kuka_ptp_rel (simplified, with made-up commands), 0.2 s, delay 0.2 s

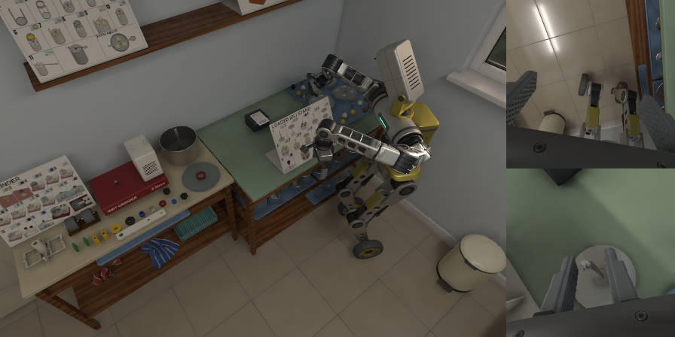R joints 123 12 119 117 -70 -69 46, 364 -507 948, 64 -1 -77, -2 -100 -1, 30. L joints 132 34 -117 74 -57 98 -146, 490 231 1166, 0 0 -100, 0 -100 0, 110. Torso joints 403. Base. Camera 839 1038 2154, -6 -64 -76, -99 12 -3

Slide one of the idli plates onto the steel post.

R: PTP_REL {A1 1.79, A2 0.32, A3 -3.11, A4 2.36, A5 -2.22, A6 -1.98, A7 -1.14}
L: PTP_REL {A1 0.06, A2 0.05, A3 0.01, A4 0.11, A5 0.01, A6 0.00, A7 0.06}
